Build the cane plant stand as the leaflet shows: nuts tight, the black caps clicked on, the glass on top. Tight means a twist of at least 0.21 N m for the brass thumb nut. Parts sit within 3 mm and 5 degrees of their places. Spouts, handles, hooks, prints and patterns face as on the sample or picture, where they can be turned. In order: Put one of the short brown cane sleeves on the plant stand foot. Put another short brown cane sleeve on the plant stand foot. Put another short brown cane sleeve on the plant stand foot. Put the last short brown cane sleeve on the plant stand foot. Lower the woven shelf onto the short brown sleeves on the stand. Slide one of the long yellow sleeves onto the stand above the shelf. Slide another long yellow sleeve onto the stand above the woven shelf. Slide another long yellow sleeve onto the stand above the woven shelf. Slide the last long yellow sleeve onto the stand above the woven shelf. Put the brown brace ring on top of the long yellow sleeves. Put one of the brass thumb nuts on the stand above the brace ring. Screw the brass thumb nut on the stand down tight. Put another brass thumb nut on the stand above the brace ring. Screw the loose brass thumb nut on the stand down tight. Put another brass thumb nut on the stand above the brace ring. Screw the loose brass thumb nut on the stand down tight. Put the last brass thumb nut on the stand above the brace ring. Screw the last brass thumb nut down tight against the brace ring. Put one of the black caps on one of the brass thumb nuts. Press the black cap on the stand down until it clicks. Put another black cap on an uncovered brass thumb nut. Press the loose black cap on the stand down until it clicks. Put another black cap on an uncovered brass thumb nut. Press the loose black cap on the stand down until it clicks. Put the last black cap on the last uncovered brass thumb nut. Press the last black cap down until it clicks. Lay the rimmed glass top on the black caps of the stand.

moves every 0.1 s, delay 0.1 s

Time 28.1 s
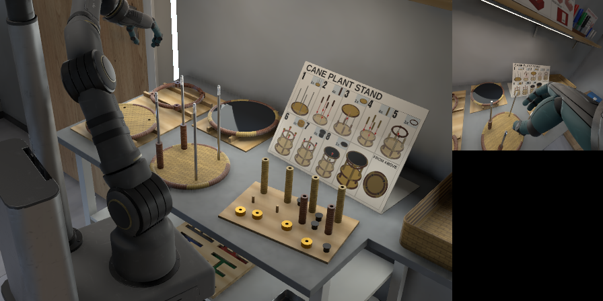C532 R449637614501590544600501495032t513517605i518561605m503561605e435623519

R497471494
hold
hold
hold
R501499500
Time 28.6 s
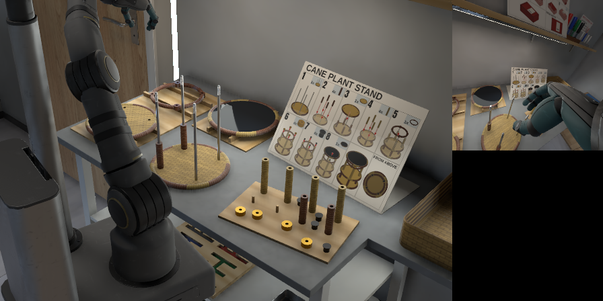C532 R448630612501590543600501495032t513517605i518561605m503561605e436624522

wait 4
R504502500499499500500
R508506501497498501500
R516514503493496503500
R525523505489494506500
R536532507485492508500
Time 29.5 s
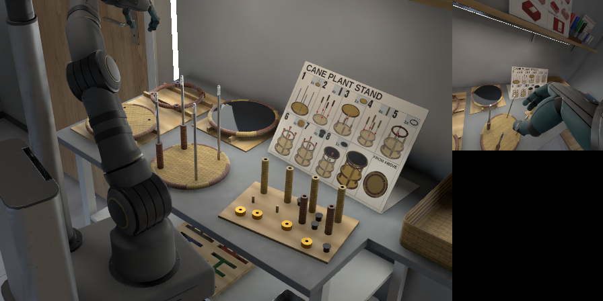C532 R449631613500591541600502496032t513517605i518561605m503561605e437624523

R544541506482489511500
R553548504481486514500
R559554500481483518500
R565557496483481522500
R568558490486480525500
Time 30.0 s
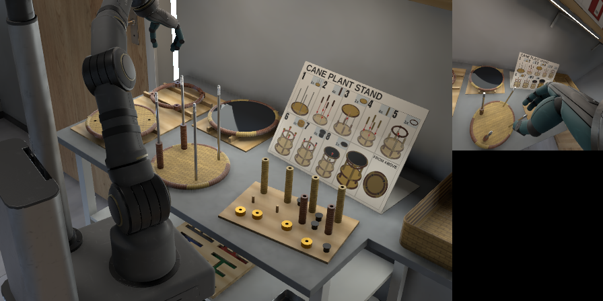C532 R465647614482597519598516509032t513517605i518561605m503561605e445623526

R570557485491479528500
R572554479498479529500
R572550474505479529500
R573546469512481527500
R572541464519484523500
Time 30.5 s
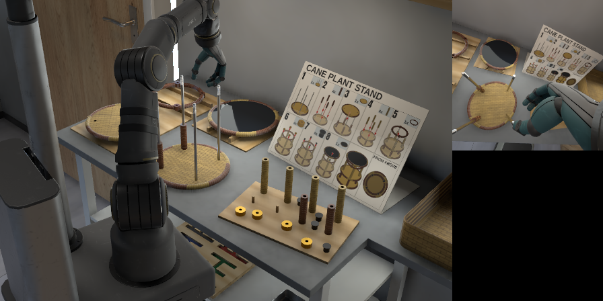C532 R489668608448585498581550530032t513517605i518561605m503561605e461622527

R572535460525487518500e545494478
R572530457529491513500e543494473
R571526454532496507500e540494469
R569523451532500501500e535495467
R566521448531505496500e529495466
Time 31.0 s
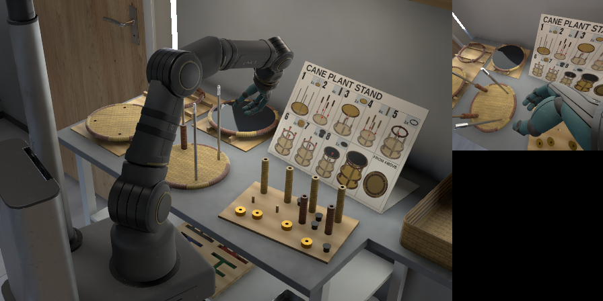C532 R515681595428569510560554559032t513517605i518561605m503561605e478621520

R563519446528508491500e524496465
R559517444524511488500e520496466
R553517444520513486500e515496467
R547515445516514485500e511496469
R540515448512514485500e508497472
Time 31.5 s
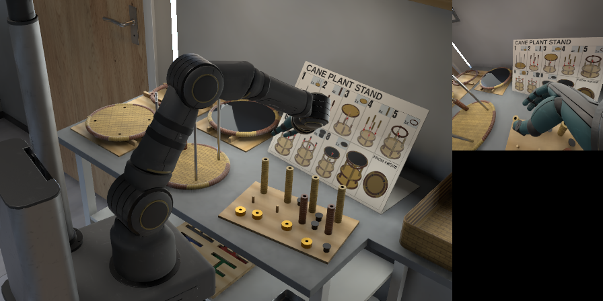C532 R540689574439566544571522566032t513517605i518561605m503561605e488619505

R534514453508513486500e505497476
R527512458505511488500e503498480
R521510465503509490500e502498484
R515508473502507492500e501499488
R510505482501505495500
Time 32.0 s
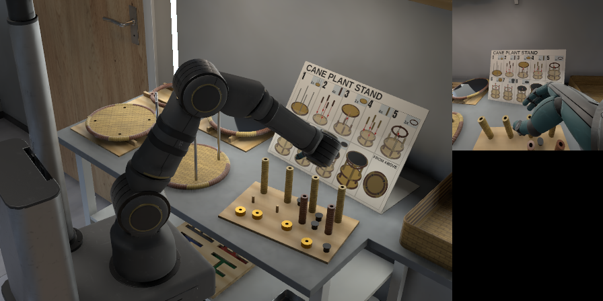C532 R552694558458570558583503556032t513517605i518561605m503561605e489618497

hold
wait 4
R500500500
R499500500
R499501500
hold
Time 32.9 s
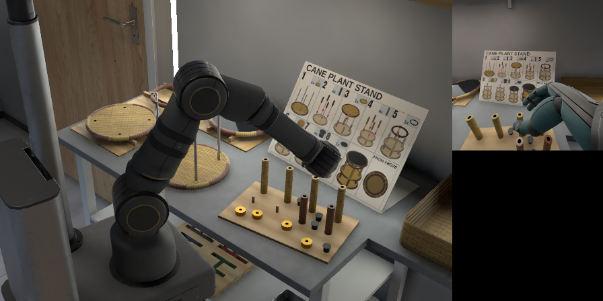C532 R554695555462571560585500553032t513517605i518561605m503561605e489618496

hold
R500500500
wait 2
R500511500
R500524500
R500541500
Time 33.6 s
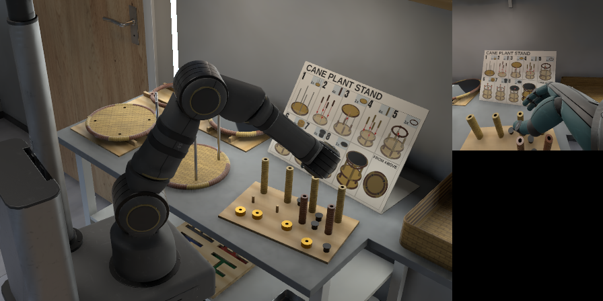C532 R554698555462571560585500553032t513517605i518561605m503561605e490618497

R501551500
R501549500
R500541500
R500526500
hold
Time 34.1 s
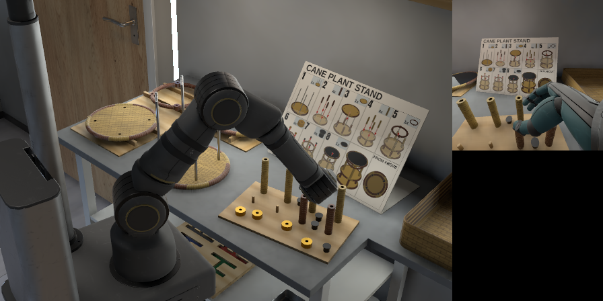C532 R554714555462570560585500553032t513517605i518561605m503561605e500625498

hold
hold
hold
R498507504
R496513508
R495519509
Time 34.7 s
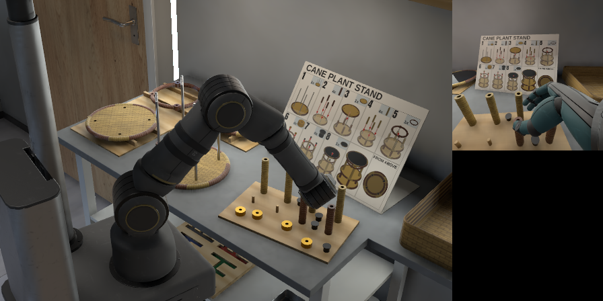C532 R554715555463571560585500553032t513517605i518561605m503561605e501626498

R496520508
R497520505
R498520502
R499519501
R500517500
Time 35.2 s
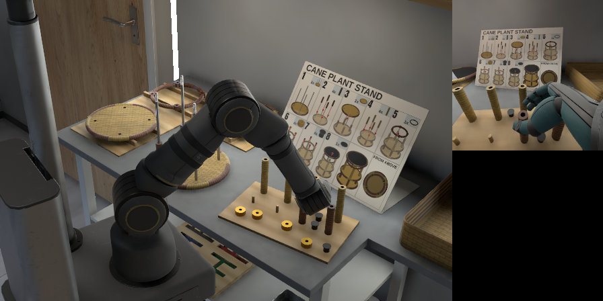C532 R552724558462570560585500553032t513517605i518561605m503561605e505630500

R500512500
hold
hold
hold
hold
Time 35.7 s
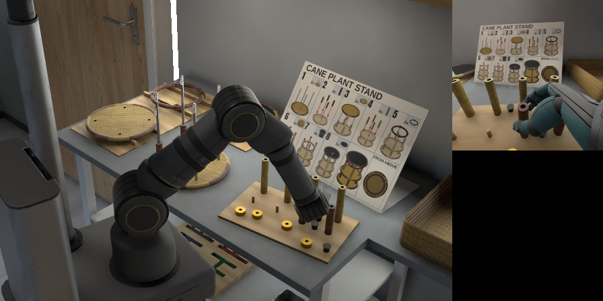C532 R552727558462571560585500553032t513517605i518561605m503561605e507632500

Rt500504500i500497500m500497500
Rt500506500i500495500m500495500
Rt500506500i500495500
Rt500505500i500495500m500495500
Rt500505500i500495500m500495500
Rt500504500i500495500m500495500
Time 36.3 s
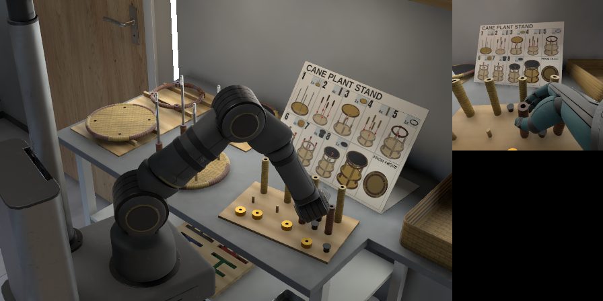C532 R552727558462571560585500553019t513524605i518555605m503555605e507632500

Rt500505500i500495500m500495500
Rt500503499i500498499m500500499
R501498500
R500491500m501500499
R501481500t500504499
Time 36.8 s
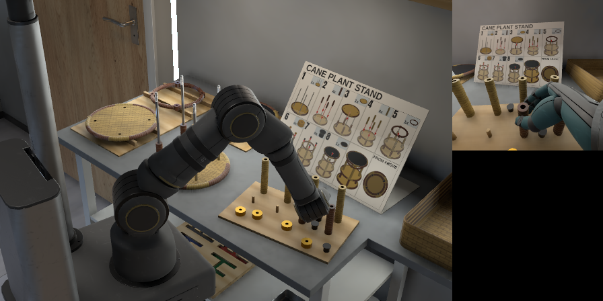C532 R552727558462571560585500553016t513525605i518553605m503554605e507632500

R500472500
R500465500499499500500
R499456502500497500500
R497447505500494500500
R493435511500491500500
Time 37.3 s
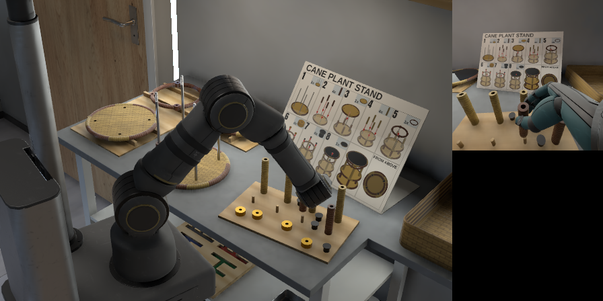C532 R552714559461571559584500555016t513525605i518553605m504554605e499625499

R488427518500489500500
R481424527500488500500
R474426535500487500500
R468432544500487500500
R463439550500487500500
